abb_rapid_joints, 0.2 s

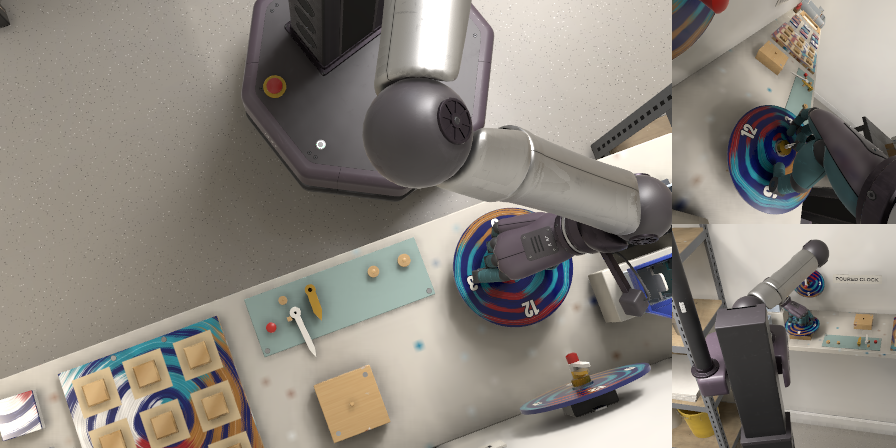R joints 44 80 52 95 84 -86 -19, 477 -163 47, 0 0 -100, -36 -93 1, 30, tips 16 16 107, 16 77 108, 7 43 74, -10 40 66, -22 39 59. Torso joints 859. Base. Camera 411 -420 1320, -10 8 -99, 61 79 1
MoveAbsJ [44.2,80.3,51.6,94.7,84.0,-86.2,-19.0], vmax, fine, tool0;
g_MoveTo 29.5;
Set_thumb [16.1,15.8,106.9];
Set_index [16.1,77.2,107.6];
Set_middle [6.6,43.5,74.1];
Set_ring [-10.3,40.2,65.8];
Set_little [-21.7,38.8,59.2];
Set_torso [858.8];
Set_base [0.0,0.0,0.0];

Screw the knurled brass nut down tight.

MoveAbsJ [44.7,80.0,51.8,95.1,84.1,-85.9,-19.1], vmax, fine, tool0;
g_MoveTo 29.7;
Set_thumb [15.6,15.7,107.6];
Set_index [15.9,77.7,107.8];
Set_middle [6.6,43.5,74.2];
Set_ring [-10.3,40.1,65.7];
Set_little [-21.4,38.8,59.3];
